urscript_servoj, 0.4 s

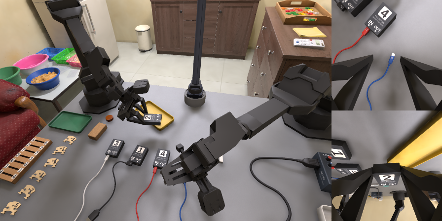R joints 48 -8 136 42 35 -79, 220 -172 75, -4 54 -84, -100 -8 -1, 44. L joints 46 53 38 22 87 82, 412 -1 63, -24 -28 -93, -61 79 -8, 50. Camera 673 42 563, -71 -20 -68, -21 97 -7
servoj([0.8404, -0.1371, 2.3806, 0.7403, 0.6141, -1.3711]) # right
rq_move(84) # right
servoj([0.8020, 0.9330, 0.6597, 0.3772, 1.5153, 1.4236]) # left
rq_move(62) # left

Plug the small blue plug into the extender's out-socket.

rq_move(101) # right
servoj([0.7603, 0.9623, 0.7451, 0.4035, 1.4511, 1.3438]) # left
rq_move(139) # left
